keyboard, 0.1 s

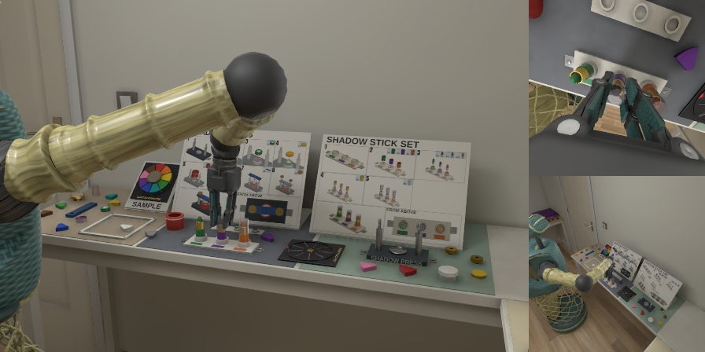R -122 507 1394, -8 100 -2, 94 7 -33, 23. Base. Camera 584, 0 27 96, 100 1 0

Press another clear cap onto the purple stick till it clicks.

> f1 x11
